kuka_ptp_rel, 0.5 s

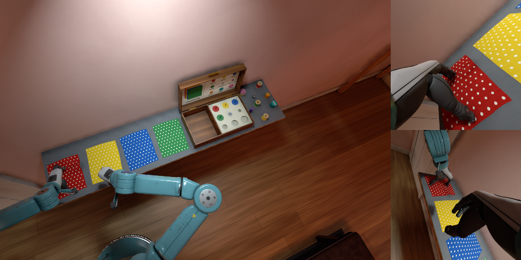R joints 116 71 -103 133 -104 56 -147, 440 -211 153, 0 0 -100, 82 58 0, 36, tips 15 21 125, 21 72 125, 4 72 125. L joints 90 14 -101 93 40 -76 92, 560 13 14, 3 0 -100, -100 -4 -3, 96, tips 15 13 123, 21 -104 125, 4 -105 125. Torso joints 248. Base. Camera 182 -385 1136, 32 -23 -92, -40 -91 9

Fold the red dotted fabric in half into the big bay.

R: GRIP(36.3)
L: PTP_REL {A1 -0.12, A2 0.24, A3 0.13, A4 0.66, A5 -0.04, A6 -0.23, A7 0.34}
L: SET_thumb({thumb_x 0.1, thumb_y -0.9, thumb_z 0.1})
